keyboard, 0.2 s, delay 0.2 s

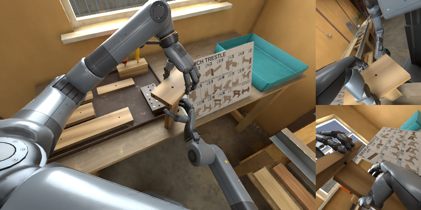R 64 494 366, -78 -2 63, 63 -1 78, 63, tips 17 7 124, 27 87 125, 6 87 125, -16 87 121. L 71 375 377, 0 100 -3, -79 1 62, 84, tips 16 4 124, 28 -96 125, 6 -97 125, -17 -97 121. Base. Camera 1499, 0 80 60, 100 0 0

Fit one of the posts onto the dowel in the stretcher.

R> x15 L> f1 x15
